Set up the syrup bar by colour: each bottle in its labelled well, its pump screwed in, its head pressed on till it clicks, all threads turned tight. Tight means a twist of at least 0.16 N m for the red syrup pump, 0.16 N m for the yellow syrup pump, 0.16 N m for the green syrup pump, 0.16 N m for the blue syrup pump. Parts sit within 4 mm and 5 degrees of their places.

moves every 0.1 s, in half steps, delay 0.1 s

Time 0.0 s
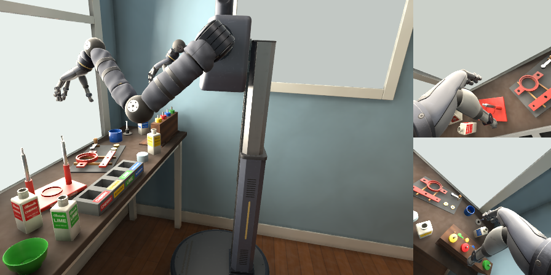C520 R436558629500600500400500508096t515488623i521606624m504606625r487607622l472604602e524548657 L372562510500600500600500492096t515512623i521394624m504394625r487393622l472396602e446559465

hold
E490500
E465500
E432500
E400500
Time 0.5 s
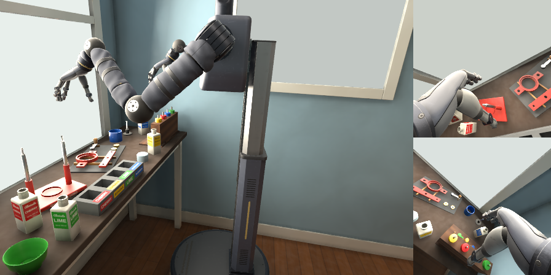C520 R436558629500600500400500508096t515488623i521606624m504606625r487607622l472604602e524548657 L372562510500600500600500492096t515512623i521394624m504394625r487393622l472396602e446559465

E381500
E378500
E393500
E424500
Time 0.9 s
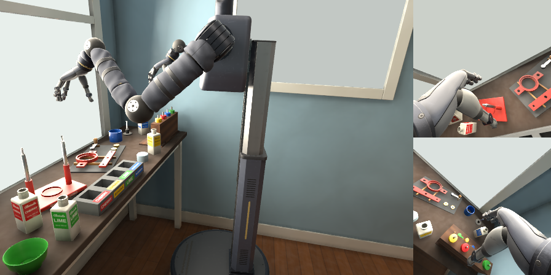C520 R436558629500600500400500508096t515488623i521606624m504606625r487607622l472604602e524548657 L372562511500600500600500492096t515512623i521394624m504394625r487393622l472396602e446559465

hold
hold
hold
hold
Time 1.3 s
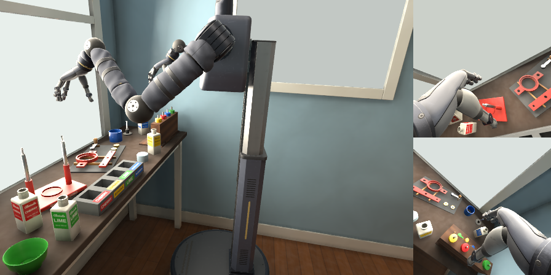C520 R436558629500600500400500508096t515488623i521606624m504606625r487607622l472604602e524548657 L372562510500600500600500492096t515512623i521394624m504394625r487393622l472396602e446559465

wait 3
R499500502
R491504506498506499500
R479508515497514498500
R466514528492524498500e473506498
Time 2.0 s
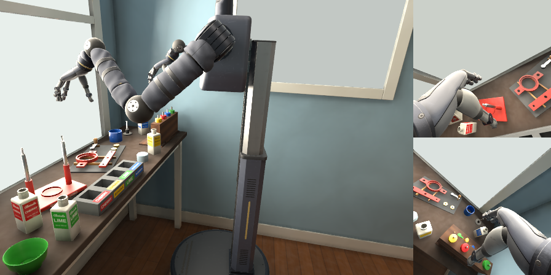C520 R435559630500600499401501511096t515488623i521606624m504606625r487607622l472604602e523548658 L372562510500600500600500492096t515512623i521394624m504394625r487393622l472396602e446559465

R453522539490532496500e463512496
R441528546491538495500e454510498
R436532555493544496500e447502498
R433534560494550494500e440498498
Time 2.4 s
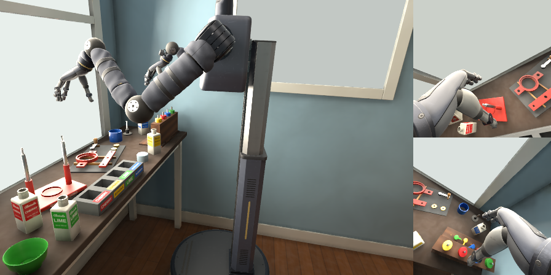C520 R424564639503600492406505535096t515488623i521606624m504606625r487607622l472604602e513549657 L372562511500600500600500492096t515512623i521394624m504394625r487393622l472396602e446559466

R432534564498554496500e437494499
R435530568502554497500e438492497
R442526568507552497500e438486497
R450520566510548499500e446482500
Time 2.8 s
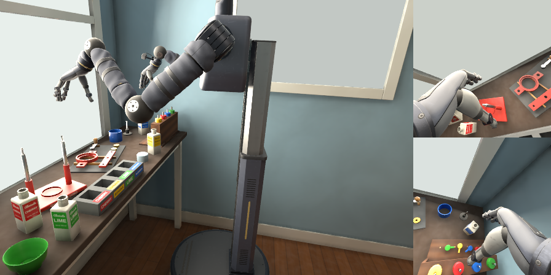C520 R410571653503599490427509568096t515488623i521606624m504606625r487607622l472604602e499547657 L372562511500600500600500492096t515512623i521394624m504394625r487393622l472396602e446559466

R460512562511542502500e455480501
R470504557512536503500e463482499
R479500546512528503500e471484498
R487500529509520501500e479490499
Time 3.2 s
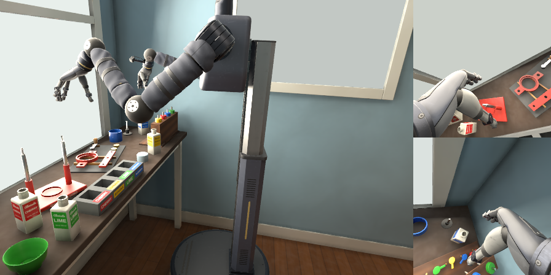C520 R401573666501600497451503587096t515488623i521606624m504606625r487607622l472604602e491543656 L372562511500600500600500492096t515512623i521394624m504394625r487393622l472396602e446559465

R493498515504510500500e488494500
hold
R500500500
hold
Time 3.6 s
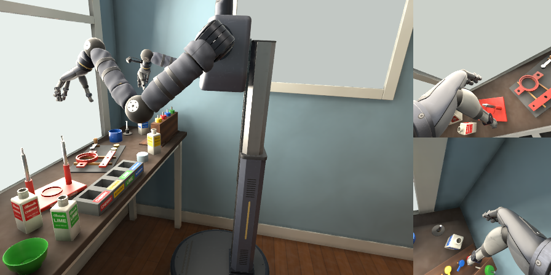C520 R400573669500600500457500590096t515488623i521606624m504606625r487607622l472604602e489542656 L372562511500600500600500492096t515512623i521394624m504394625r487393622l472396602e446559466

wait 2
Ri501500500r500495501
Rm501500500r500472499l501485506
Ri502500500m502500500r501440477l505454502
Rr502441452l507437478
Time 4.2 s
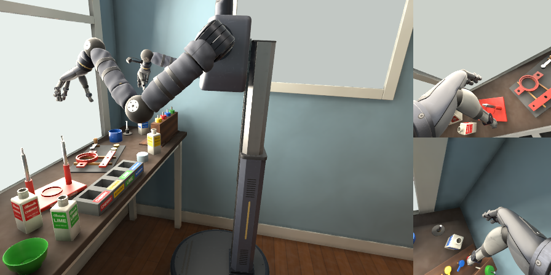C520 R400573669500600500457500590096t515488623i522605624m504606625r487588622l472596606e489543656 L372562511500600500600500492096t515512623i521394624m504394625r487393622l472396602e446559466

Rr505465447l506452454
Rr503492467l504480457
Rr500500489
Rr500501497l501500496
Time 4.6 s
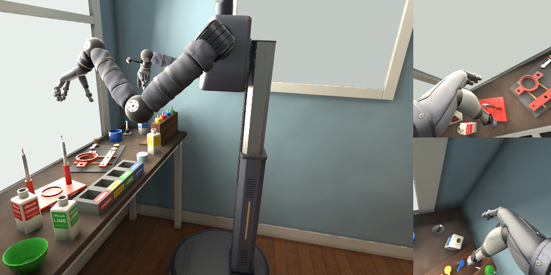C520 R400573669500600500457500590096t515488623i523606624m506606625r491540568l478538564e489543656 L372562511500600500600500492096t515512623i521394624m504394625r487393622l472396602e446559466

R500506500t500506501i501490501m500493500r499500498l501501497 L506500494500502500500
R502522501500498500500t500512501i501485501m500488500 L520504479501506503500
R503546499500496500500t500512501i500486500m500488500l500501498 L538510457500512504500
R501574498500492500500t500513500i500489500m500488500 L561516434501520506500
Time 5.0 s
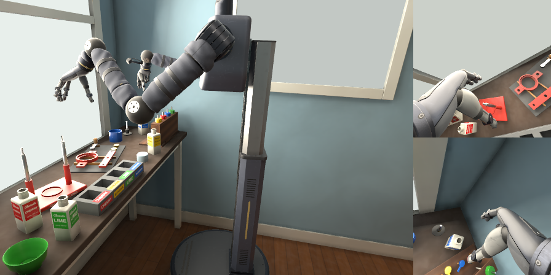C520 R400577670500600500456500590084t515496624i524593625m506598625r490540566l479539560e491544656 L375563508499600500599501489096t515512623i521394624m504394625r487393622l472396602e450562460

R502590497502490501500t500512500i500488500m500488500 L577520416503524507500
R502592497501490503500t500513500i500494500m500488500 L585522407503524507500
R501584498499492502500t500506500i500495500m500490500 L586522405501522506500
R500572500t500504500i500496500m501495500 L588522406501524506500
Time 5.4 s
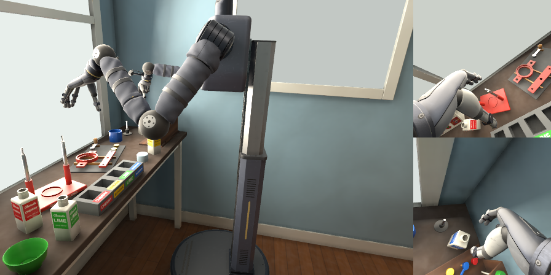C520 R400596669500600500450500586057t515511624i524582625m506583625r490540566l479539560e494550653 L391567490494600502596507473096t515512623i521394624m504394625r487393622l472396602e470569439

R500562500t500503500m501497500 L587524408503526507500
R502550501t500508500i500496500m500496499l500500499 L586524405503524507500e642486418
R501534498t500501500i500499500m500499500l501500500e499506494 L586522405503524507500e645478436
R500514500t500501500l501500500 L586524405504526505500e644474457
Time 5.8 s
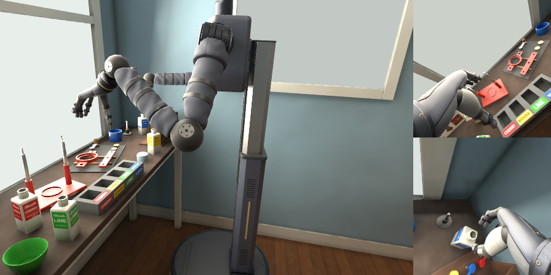C520 R400608669500600499449501586046t515516624i524577625m506578625r490540566l479539559e494553651 L410572470489599505589513456096t515512623i521394624m504394625r487393622l472396602e501566422

Rt500498500i500501500 L586524405504524505500e639474480
L586524405504522505500e627478500
L586526405504522505500e611482514
L586532405502522504500e592486521
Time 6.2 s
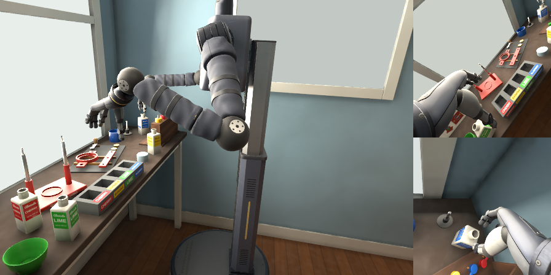C520 R400609669500600500449500586048t515515624i524578625m506578625r490540566l479539560e494553651 L428576449485598511579519441096t515512623i521394624m504394625r487393622l472396602e529561421

R500500500 L581540409503524502500e570490524
L573554418505526503500
L558564437507526504500
L534562464506520501500
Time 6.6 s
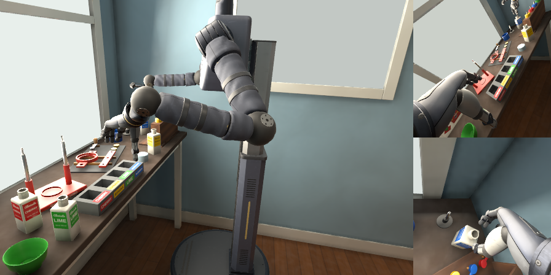C520 R400609669500600500449500586048t515515624i524578625m506578625r490540566l479539560e494553651 L445585431483597517566524429096t515512623i521394624m504394625r487393622l472396602e540560425

L512546488503514499500
L501524498
L500506500500502500500
hold
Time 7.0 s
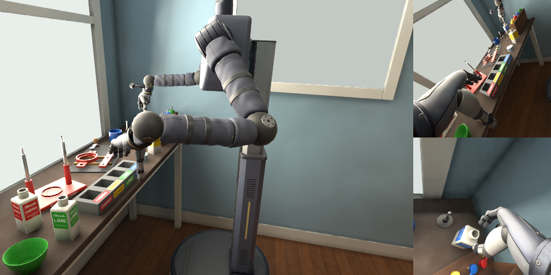C520 R400609669500600500449500586048t515515624i524578625m506578625r490540566l479539560e494553651 L447593428484597521559526424096t515512623i521394624m504394625r487393622l472396602e539561425

hold
R500508500t500505500i500495500m500495500
R499520502
R497530501t500505500i500495500m500495500
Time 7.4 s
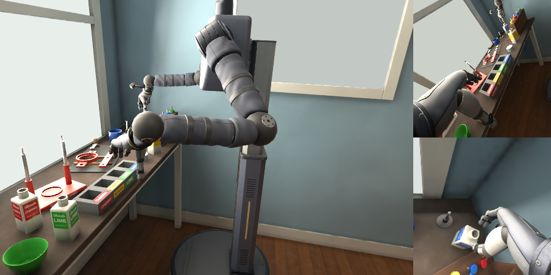C520 R400611669500600500449500586044t515517624i524576625m506576625r490540566l479539560e494554650 L448593428484596521559526424096t515512623i521394624m504394625r487393622l472396602e539561426

R497530501t500506499m500497499
R498526499t501519496i499491498m500491497r500501498l500500498
R500520500t500505499i500497499m500497499r501500500l500500499
R500512500t500496501i500501500m500502501r500500501l500500501
